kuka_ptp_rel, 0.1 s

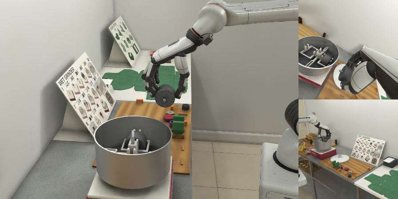R joints -17 -16 111 -18 54 -4, 532 160 1084, 2 6 -100, 99 15 3, 61, tips 21 26 177, 29 108 178, 5 109 178, -18 101 173, -40 104 155. Torso joints 398. Base. Camera 266 1207 1541, 27 -87 -41, -95 -30 1

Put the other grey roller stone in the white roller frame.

PTP_REL {A1 -3.00, A2 1.90, A3 -2.65, A4 -2.81, A5 1.33, A6 3.49}
GRIP(46.1)
